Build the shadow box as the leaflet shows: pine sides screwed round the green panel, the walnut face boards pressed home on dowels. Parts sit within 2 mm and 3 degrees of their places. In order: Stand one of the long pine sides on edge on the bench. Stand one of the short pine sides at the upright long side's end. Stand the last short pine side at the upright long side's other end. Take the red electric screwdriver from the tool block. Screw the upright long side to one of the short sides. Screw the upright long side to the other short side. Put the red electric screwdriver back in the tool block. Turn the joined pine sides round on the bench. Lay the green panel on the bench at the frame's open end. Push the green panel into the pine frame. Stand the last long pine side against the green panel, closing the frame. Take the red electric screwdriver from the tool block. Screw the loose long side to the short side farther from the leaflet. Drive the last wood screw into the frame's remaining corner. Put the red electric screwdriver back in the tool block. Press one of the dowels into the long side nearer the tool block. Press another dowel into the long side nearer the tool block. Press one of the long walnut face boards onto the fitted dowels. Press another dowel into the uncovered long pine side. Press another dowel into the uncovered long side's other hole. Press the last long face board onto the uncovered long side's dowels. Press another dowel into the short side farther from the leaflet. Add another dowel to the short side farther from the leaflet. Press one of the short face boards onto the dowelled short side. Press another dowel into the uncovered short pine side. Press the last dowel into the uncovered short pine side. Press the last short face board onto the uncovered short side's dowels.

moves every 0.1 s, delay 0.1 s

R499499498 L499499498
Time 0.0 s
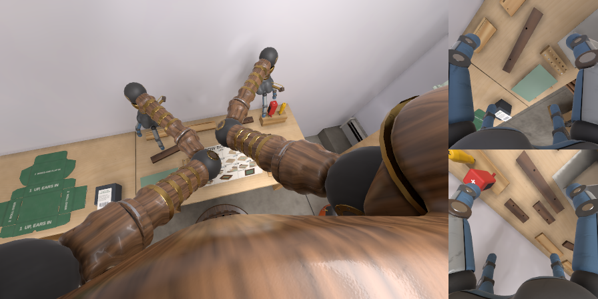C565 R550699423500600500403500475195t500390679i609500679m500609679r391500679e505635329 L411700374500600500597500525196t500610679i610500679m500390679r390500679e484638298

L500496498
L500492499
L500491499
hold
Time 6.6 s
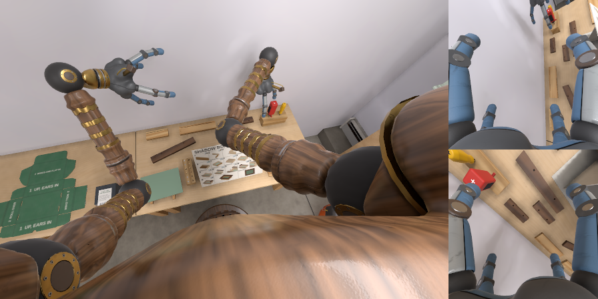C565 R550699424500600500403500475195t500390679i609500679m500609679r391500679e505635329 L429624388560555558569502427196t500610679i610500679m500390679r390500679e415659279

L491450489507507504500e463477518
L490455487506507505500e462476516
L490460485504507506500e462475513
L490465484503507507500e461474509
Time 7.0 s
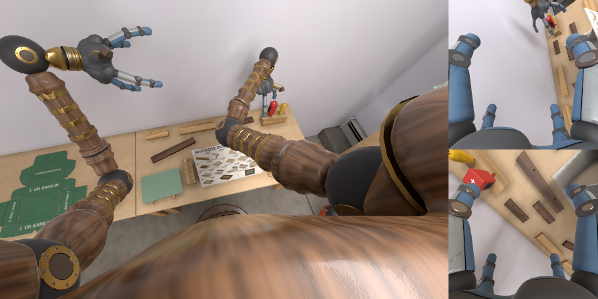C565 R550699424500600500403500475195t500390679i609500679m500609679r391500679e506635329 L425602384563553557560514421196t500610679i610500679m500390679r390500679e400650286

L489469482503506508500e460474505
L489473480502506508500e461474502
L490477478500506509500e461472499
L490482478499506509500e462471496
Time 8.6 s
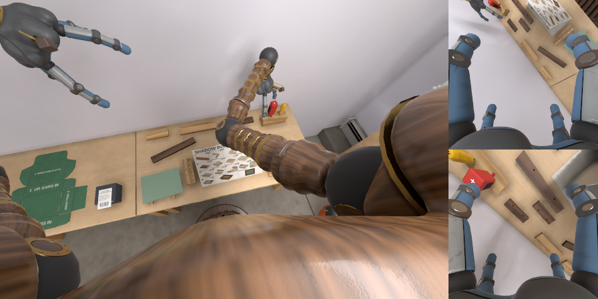C565 R551699424500600500403500475195t500390679i609500679m500609679r391500679e506636329 L409587354535589530525522406196t500610679i610500679m500390679r390500679e343599275

L500509496495500507500e488475494
L499510496495500507500e490476495
L499510495495501506500e492478496
L498511495495500506500e492478495
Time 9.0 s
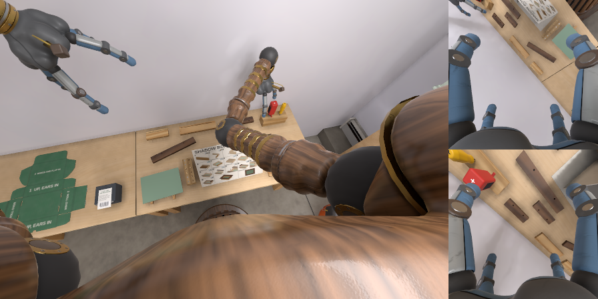C565 R551699424500600500403500475195t500390679i609500679m500609679r391500679e506635329 L408591352526594523522517404196t500610679i610500679m500390679r390500679e338587272

L497511496495499506500e493478496
L496510495495500505500e494480496
L496510495496500505500e495481496
L495510494496499505500e496482497
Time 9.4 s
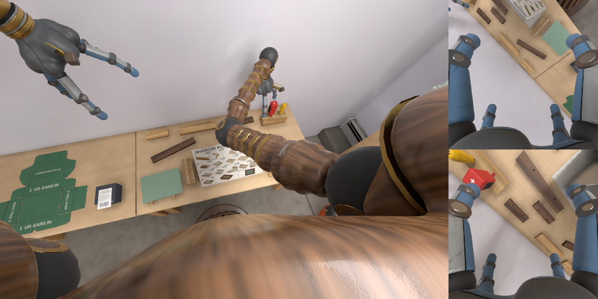C565 R551699424500600500403500475195t500390679i609500679m500609679r391500679e506635329 L406596351519597516521512403196t500610679i610500679m500390679r390500679e335580270

L495510494496499505500e497483498
L495509494496499504500e497484497
L494508494496499504500e497484497
L494508493497499504500e498485497
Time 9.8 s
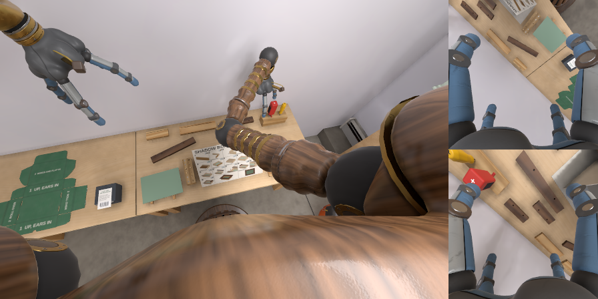C565 R551699424500600500403500475195t500390679i609500679m500609679r391500679e506635329 L402601349511599510522508403196t500610679i610500679m500390679r390500679e333572267

L494507494497499504500e499487499
L495506494497498503500e499489499
L495507494497498503500e499490499
L495505495498499503500e500489500
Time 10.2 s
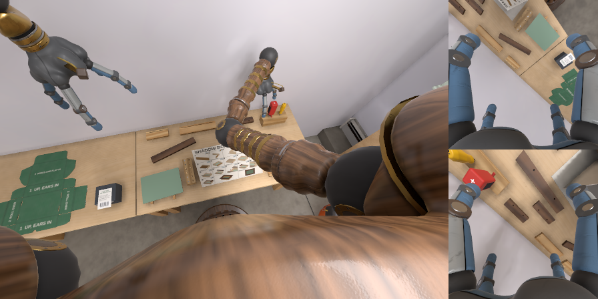C565 R551699424500600500403500475195t500390679i609500679m500609679r391500679e506635329 L399605346506600505523504403196t500610679i610500679m500390679r390500679e332566265

L496504495498499502500e500492500
L497504495498499502500e500493500
L497503496498500502500e500493501
L498502496e500495501
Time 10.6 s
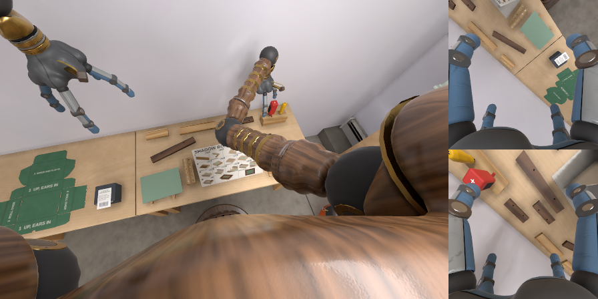C565 R551698424500600500403500475195t500390679i609500679m500609679r391500679e506635329 L396607344502600502525501403196t500610679i610500679m500390679r390500679e332561263

L499502497499499501500e500498501
L500501497499499501500e501498503
L501500498e501498503
hold
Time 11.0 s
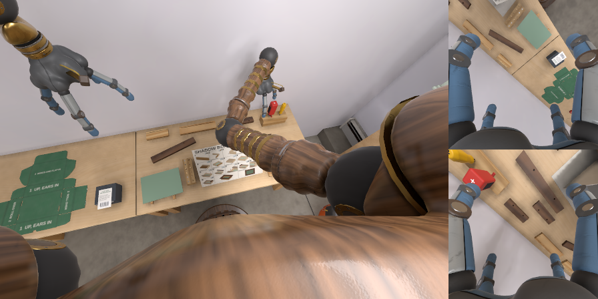C565 R551699424500600500403500475195t500390679i609500679m500609679r391500679e506636329 L395609343500600500526500403196t500610679i610500679m500390679r390500679e331560263

hold
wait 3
L503498499
L504498499
hold
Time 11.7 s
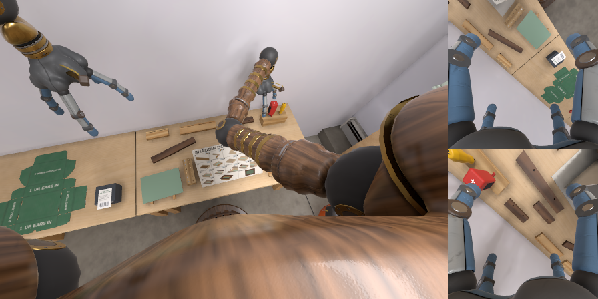C565 R551699424500600500403500475195t500390679i609500679m500609679r391500679e506635329 L395609343500600500526500403196t500610679i610500679m500390679r390500679e331560263

hold
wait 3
R501499500
R501498501501501500500
R501497502501502500500e504500503
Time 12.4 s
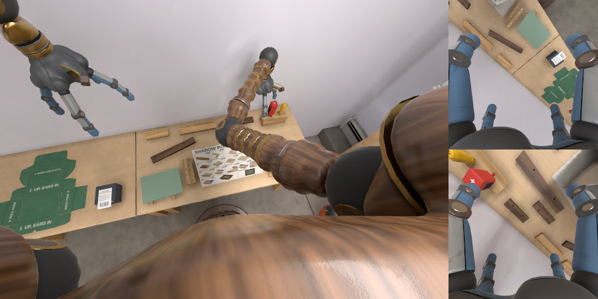C565 R550699424500600500403500475195t500390679i609500679m500609679r391500679e506635329 L395609343500600500525500403196t500610679i610500679m500390679r390500679e331560263

R501496503501503500500e505501504
R501495503501503500500e505500504
R501494504501503501500e505499504 L502499499
R500493505501504501500e506499505
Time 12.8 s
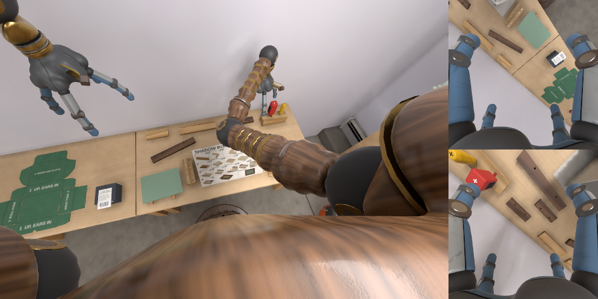C565 R550697425500600501402501478195t500390679i609500679m500609679r391500679e507636330 L395609343500600500525500403196t500610679i610500679m500390679r390500679e331560263

R500493506502505500500e506500505
R500493506502505500500e507501504
R500493506502505501500e508501505
R499492506502505501500e509501505
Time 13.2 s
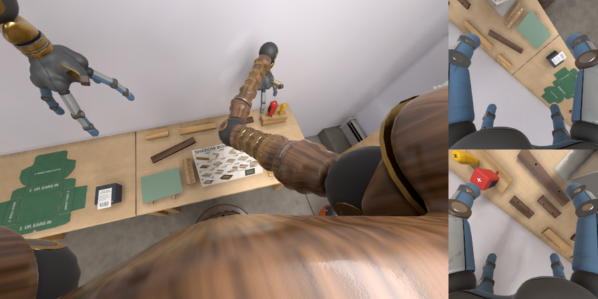C565 R550694428500600503401501485195t500390679i609500679m500609679r391500679e510637330 L395609343500600500525500403196t500610679i610500679m500390679r390500679e331560263

R498491507501506501500e509500505
R498491506501506501500e509501505
R497492506502506501500e509502504
R497492506502507501500e510501504
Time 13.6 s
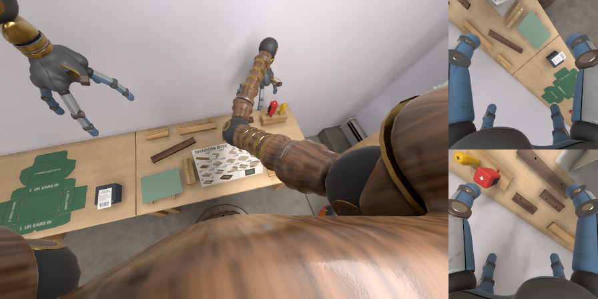C565 R548690432500600505400500495195t500390679i609500679m500609679r391500679e514638331 L395609343500600500525500403196t500610679i610500679m500390679r390500679e331560263

R496492506501508501500e511501505
R495492505501508501500e511502504
R494493504501508501500e511502504
R493493503501508502500e512502504
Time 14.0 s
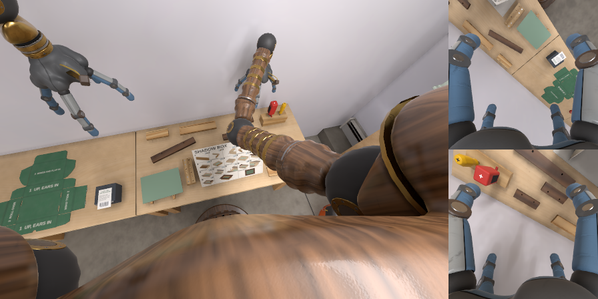C565 R546687435500600507400499508195t500390679i609500679m500609679r391500679e518640332 L395609343500600500525500403196t500610679i610500679m500390679r390500679e331560263

R493495502500508502500e513502504
R492496501500509502500e512502503
R491497499499509501500e512503503
R490499497499509501500e513503503
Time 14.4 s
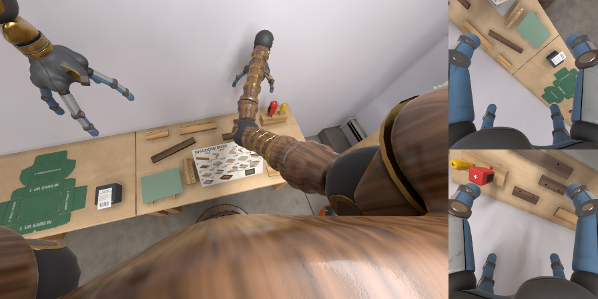C565 R542685436499600507402498520195t500390679i609500679m500609679r391500679e522642332 L395609343500600500525500403196t500610679i610500679m500390679r390500679e331560263

R489501496498509501500e513503502
R489502494498509501500e513503502
R489503493498510501500e514504502
R491503492497510502500e515503501
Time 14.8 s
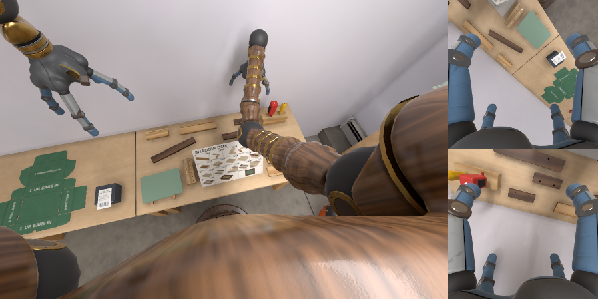C565 R536686435500600504406499535195t500390679i609500679m500609679r391500679e529645331 L395609343500600500525500403196t500610679i610500679m500390679r390500679e331560263

R493503492498510502500e515503502
R496502493499510501500e517504501
R500500495500509502500e519504501
R505496499502509503500e521503501
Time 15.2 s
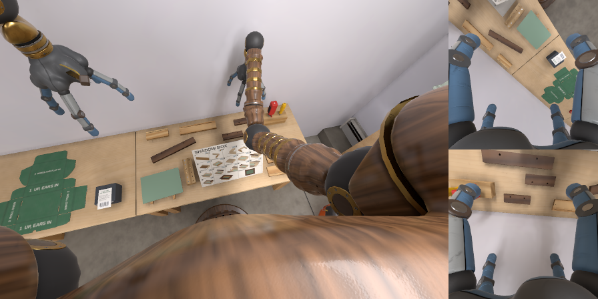C565 R532687432500600502413499550195t500390679i609500679m500609679r391500679e537648330 L395609343500600500525500403196t500610679i610500679m500390679r390500679e331560263

R509492502504508503500e522503501
R512488505506506504500e522504500
R514485507508505505500e523503500
R514483507509504505500e523502499
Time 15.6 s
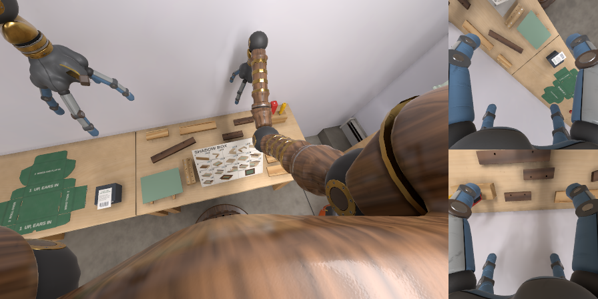C565 R535684433496600508419492558195t500390679i609500679m500609679r391500679e544650329 L395609343500600500525500403196t500610679i610500679m500390679r390500679e331560263

R514481507509503505500e522502499
R514480506509503505500e522503499
R513479504509502505500e522503497
R511479503509502506500e522503496
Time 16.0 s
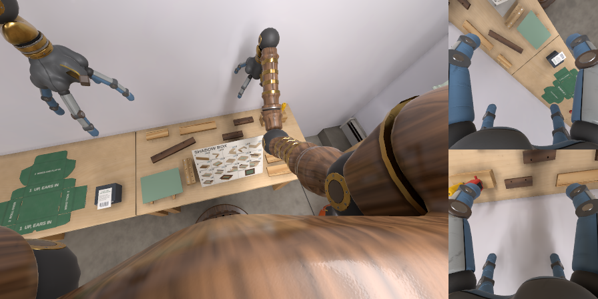C565 R540676437491597521424479561195t500390679i609500679m500609679r391500679e554652327 L395609343500600500525500403196t500610679i610500679m500390679r390500679e331560263

R510479501508502506500e522503495
R508479498508501506500e521503494
R505479496508500507500e520503492
R503480494508500507500e520503491
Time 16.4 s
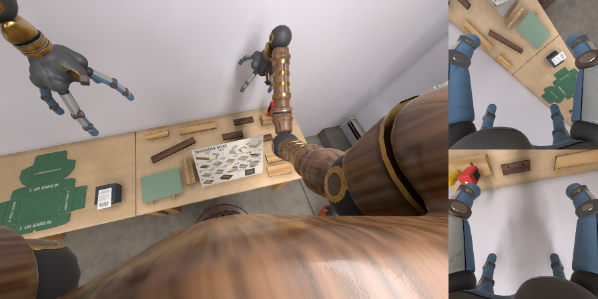C565 R544666438484593534427465559195t500390679i609500679m500609679r391500679e564654324 L395609343500600500525500403196t500610679i610500679m500390679r390500679e331560263

R501481491507500507500e520503490
R498480489507499508500e519503490
R496479488506498508500e518503490
R494478487506498508500e517502491
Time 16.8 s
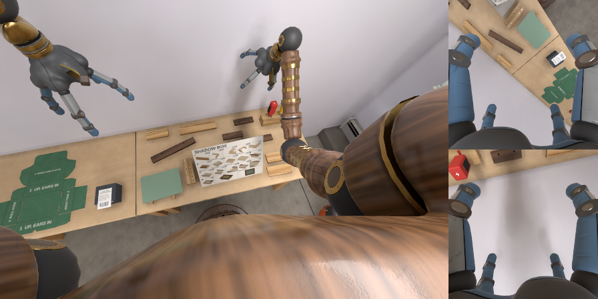C565 R543658435474586545432451554195t500390679i609500679m500609679r391500679e572656318 L395609343500600500525500403196t500610679i610500679m500390679r390500679e331560263

R491476486506497508500e518501492
R488471485506495507500e520498496
R483463484506491506500e524492502
R479456485507488505500e529485511
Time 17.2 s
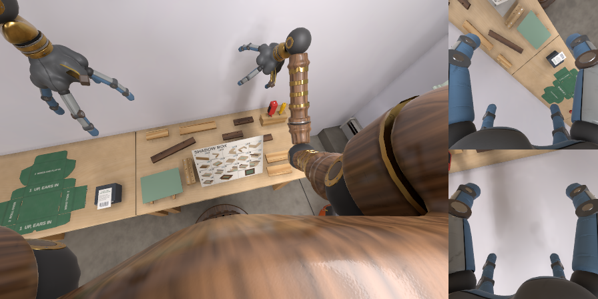C565 R537644429462577551435438544195t500390679i609500679m500609679r391500679e583656314 L395609343500600500525500403196t500610679i610500679m500390679r390500679e331560263

R479456487506487502500e530479518
R482463489504487499500e528475522
R485468490503487497500e526473523
R487472490503488495500e524473523
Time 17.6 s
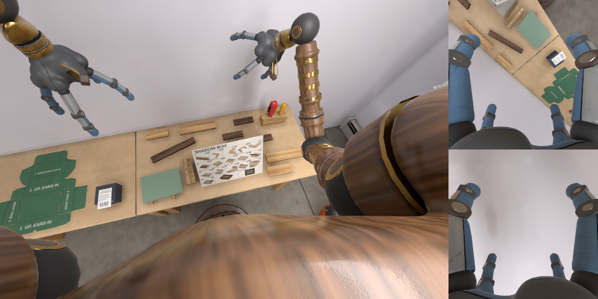C565 R527627424452573549429435527195t500390679i609500679m500609679r391500679e595647322 L395609344500600500525500403196t500610679i610500679m500390679r390500679e331560263

R489475490502488495500e522472522
R491478489501489495500e520471521
R492481489501490494500e519471519
R493483488501490494500e518471517
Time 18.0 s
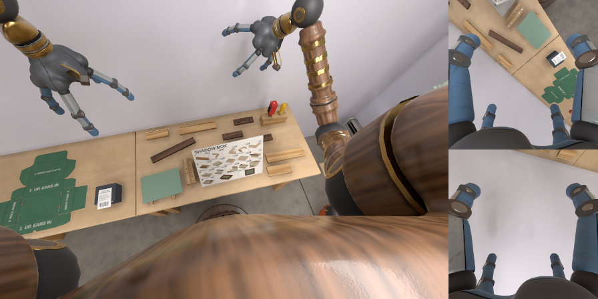C565 R523618420451575544421440514195t500390679i609500679m500609679r391500679e602637328 L395609343500600500525500403196t500610679i610500679m500390679r390500679e331560263

R494485487500490494500e518470516
R496487486500491494500e517470515
R497490486499491493500e516470514
R498491485499492493500e515470513
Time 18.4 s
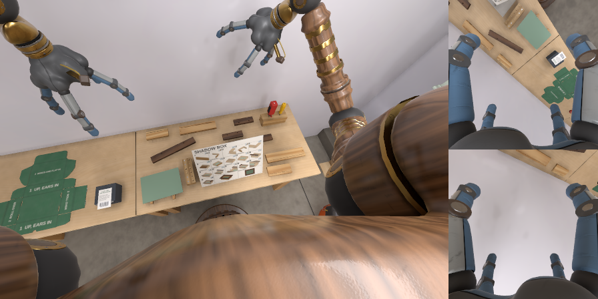C565 R520612414453579538415448502195t500390679i609500679m500609679r391500679e611625335 L395609343500600500525500403196t500610679i610500679m500390679r390500679e331560263

R500492485499492493500e514470511
R501494485498492493500e513471510
R502495485497493493500e512469510
R503496485497494493500e512471508
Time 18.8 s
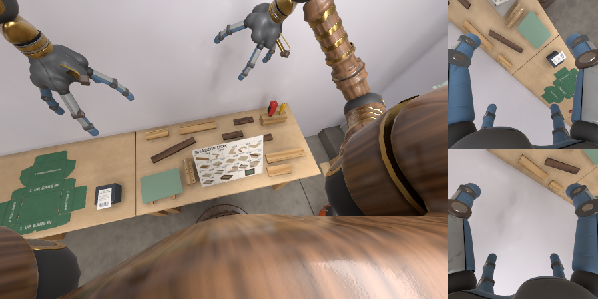C565 R519609407459586530409459491195t500390679i609500679m500609679r391500679e619608340 L395609343500600500525500403196t500610679i610500679m500390679r390500679e331560263

R505497485497494493500e511472507
R506498485497495493500e510473506
R506498486497495493500e509473505
R507499486497495493500e507473505
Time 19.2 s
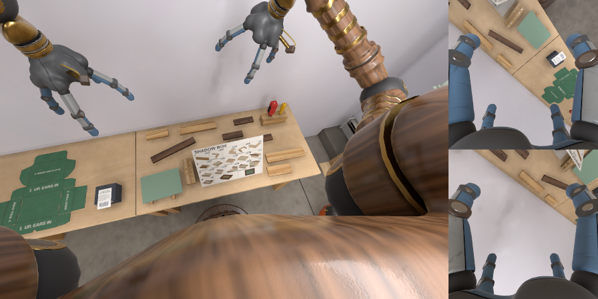C565 R521608402465591524406468486195t500390679i609500679m500609679r391500679e623599341 L395609343500600500525500403196t500610679i610500679m500390679r390500679e331560263

R508500487497496493500e507474504
R508500487497496494500e505475504
R508499487496497494500e505474504
R509499487496497494500e505476503
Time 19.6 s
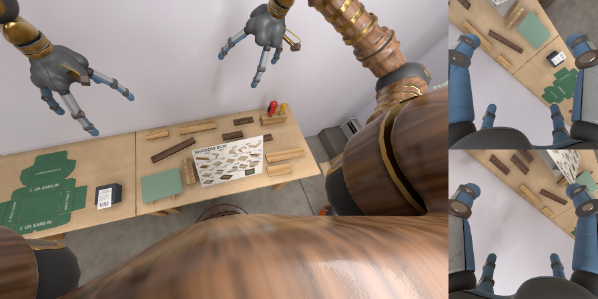C565 R525609396473595518405477481195t500390679i609500679m500609679r391500679e628588342 L395609343500600500525500403196t500610679i610500679m500390679r390500679e331560263

R509499488497497494500e504478502
R509500489497498494500e503479502
R509500489497498494500e503478502
R509500489497498495500e501481502
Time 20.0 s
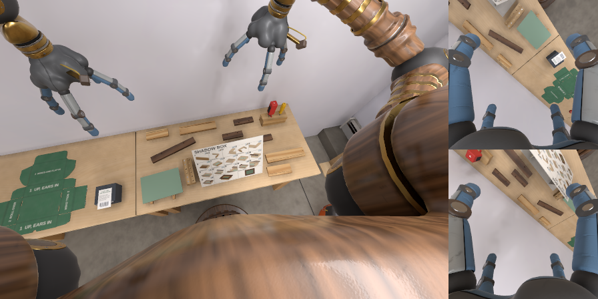C565 R529609391483598512404486478195t500390679i609500679m500609679r391500679e631575342 L395609343500600500525500403196t500610679i610500679m500390679r390500679e331560263

R509499490497499495500e502482501
R509499491497499495500e500483502
R508499491497499496500e502484500
R508499491497499496500e502486500
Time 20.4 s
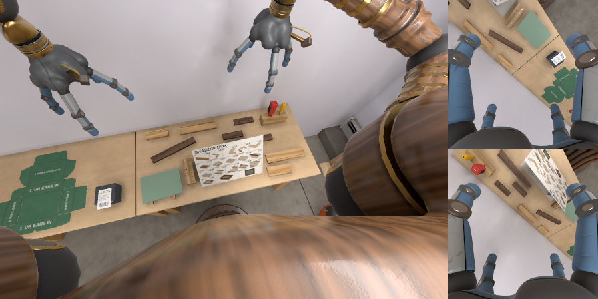C565 R533609387489599508403491476195t500390679i609500679m500609679r391500679e632569342 L395609343500600500525500403196t500610679i610500679m500390679r390500679e331560263

R508500491497499496500e500487501
R507500493498499497500e499488501
R506498494498499497500e498489502
R506499494498500497500e499492502
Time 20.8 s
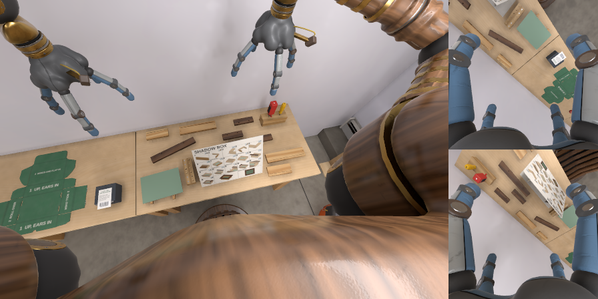C565 R536609384495600503403496475195t500390679i609500679m500609679r391500679e633562341 L395609343500600500525500403196t500610679i610500679m500390679r390500679e331560263

R505499494498500498500e499493501
R505499494499500498500e500492500
R504499495499500498500e499492501
R503499496
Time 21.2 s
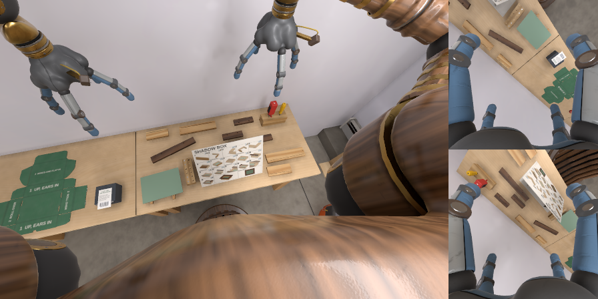C565 R539609382498600501403499475195t500390679i609500679m500609679r391500679e634559341 L395609343500600500525500403196t500610679i610500679m500390679r390500679e331560263

R502499497499500499500
hold
hold
hold
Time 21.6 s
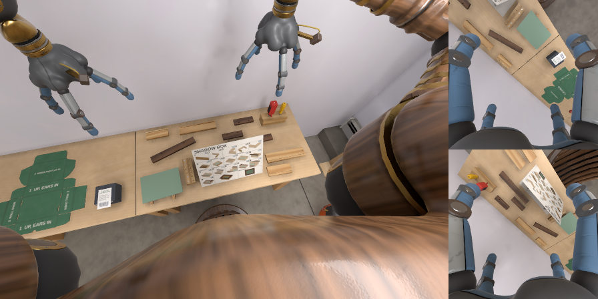C565 R539609381500600500403500475195t500390679i609500679m500609679r391500679e634557341 L395608343500600500525500403196t500610679i610500679m500390679r390500679e331559263

hold
R501499498
R501498497
hold
hold
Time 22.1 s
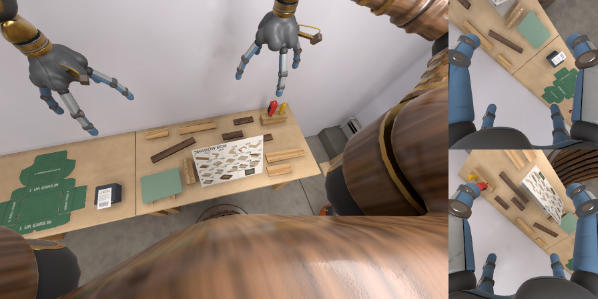C565 R540608381500600500403500475195t500390679i609500679m500609679r391500679e634557341 L395608343500600500525500403196t500610679i610500679m500390679r390500679e331559263

hold
R500500498
R500502498 L500502499
R501505498e498505501 L500506498e500506504
R501509498e498509501 L501509498e500510504
R500512499e498514502 L501512499e501513504
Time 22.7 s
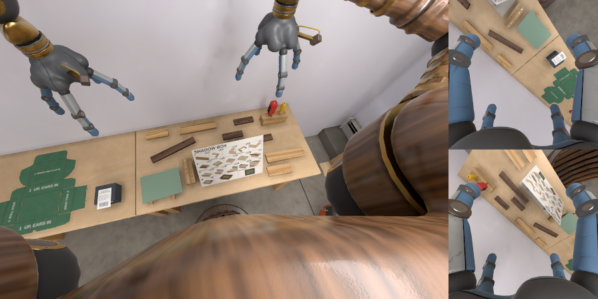C565 R540609381500600500403500475195t500390679i609500679m500609679r391500679e634558340 L395609343500600500525500403196t500610679i610500679m500390679r390500679e331560263

R500515499e497517503 L500515499e501516503
R500519499e498519502 L500519498e501519503
R500522498e498521502 L500521498e501521503
R501523498e498523502 L500523499e500523503
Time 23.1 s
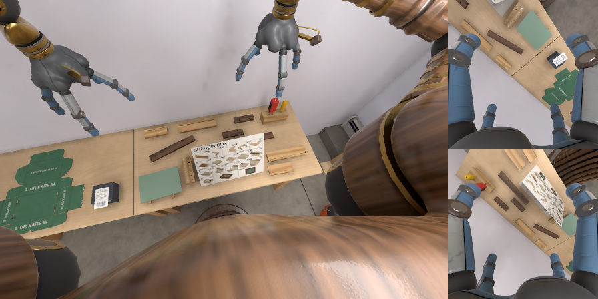C565 R539610381500600500403500475195t500390679i609500679m500609679r391500679e634558340 L395610343500600500525500403196t500610679i610500679m500390679r390500679e331560263

R501519499e498520502 L500520499e501520503
R500516499e498517502 L501516498e501517503
R500517498e498519502 L501517498e501518503
R500520498e498523502 L501520498e501522503
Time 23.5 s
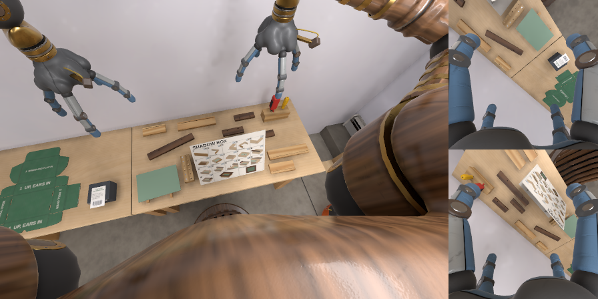C565 R540611381500600500403500475195t500390679i609500679m500609679r391500679e634559340 L395610343500600500525500403196t500610679i610500679m500390679r390500679e331562263

R500522499e498524502 L500522499e501524503
R500521499e498523502 L500521499e501523503
R500520499e498522502 L500520499e501522503
R500520498e498522502 L500520498e501522503
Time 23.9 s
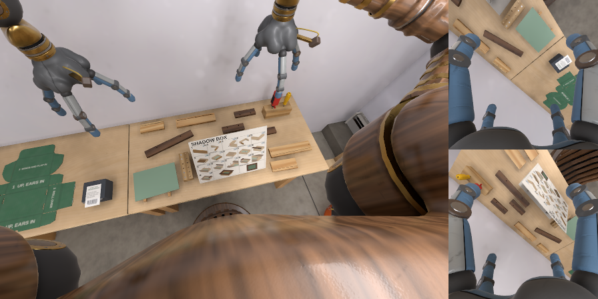C565 R540610381500600500403500475195t500390679i609500679m500609679r391500679e634559341 L395610344500600500525500403196t500610679i610500679m500390679r390500679e331562263

R501521498e498523502 L501521498e501523503
R501520498e498521502 L501520498e500521504
R500519499e498519502 L500519499e501519503
R500520499e498521502 L500520499e501521503
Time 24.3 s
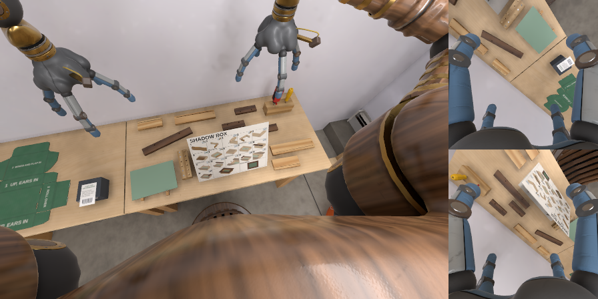C565 R540611381500600500403500475195t500390679i609500679m500609679r391500679e634560341 L395611343500600500525500403196t500610679i610500679m500390679r390500679e331562263

R500520499e498522502 L500520499e501522503
R500520499e498523502 L500521499e501522503
R500521498e498523502 L501521498e501523503
R500523498e498523502 L501522498e501523503
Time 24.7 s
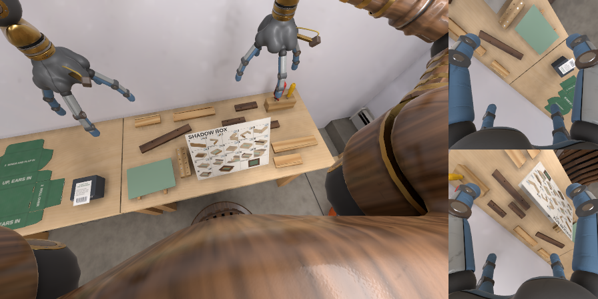C565 R540610381500600500403500475195t500390679i609500679m500609679r391500679e634558341 L395610344500600500525500403196t500610679i610500679m500390679r390500679e331560263

R501521498e498522502 L500521499e500522504
R501519499e498520502 L500519499e500521503
R500516499e498518502 L500516498e501518503
R500518499e498520502 L500518498e501519503
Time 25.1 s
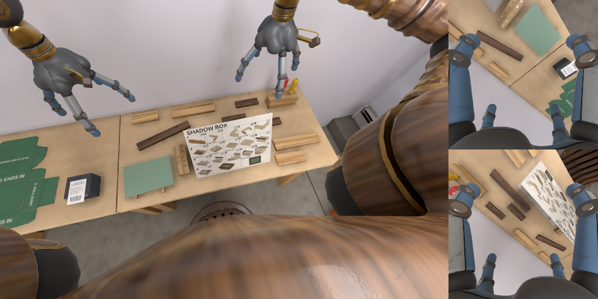C565 R540611381500600500403500475195t500390679i609500679m500609679r391500679e634560341 L395611344500600500525500403196t500610679i610500679m500390679r390500679e331562263

R500520499e498522502 L500520499e501521503
R500521499e498523502 L501521499e501523503
R500522498e498523502 L501522499e501523503
R501520498e498522502 L500520499e500522503
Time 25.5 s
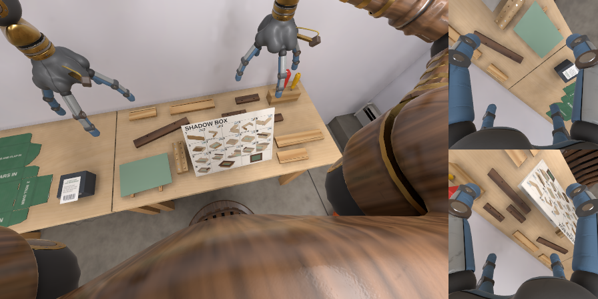C565 R539610381500600500403500475195t500390679i609500679m500609679r391500679e634559341 L395610344500600500525500403196t500610679i610500679m500390679r390500679e331562264

R501517499e498519502 L500517499e500519503
R500516499e498517502 L500516498e501517503
R500517498e498518502 L501517498e501518503
R500516499e498517502 L501516499e501517503
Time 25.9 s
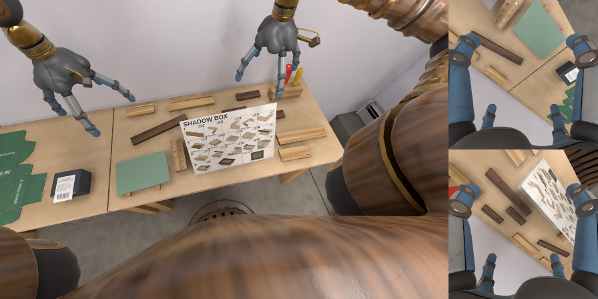C565 R540611381500600500403500475195t500390679i609500679m500609679r391500679e634559341 L395611344500600500525500403196t500610679i610500679m500390679r390500679e331561264

R500516499e498517502 L500516499e501517503
R500516499e498518502 L500516499e501517502
R500519499e498520502 L500519499e501520502
R501519499e498521502 L500519499e500521503
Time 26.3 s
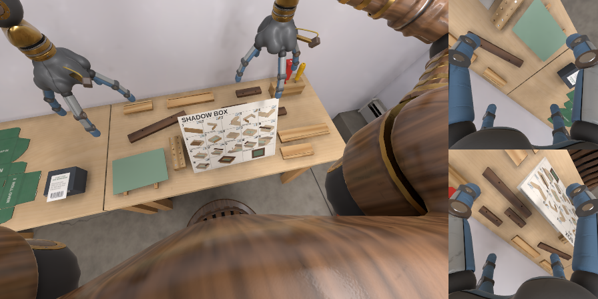C565 R539611381500600500403500475195t500390679i609500679m500609679r391500679e634558341 L395610344500600500525500403196t500610679i610500679m500390679r390500679e331561264

R501517498e498518502 L500517498e500519503
R500514498e498516502 L501515498e501516503
R500513499e498515502 L501513498e501514503
R500513499e498515502 L500513499e501514503
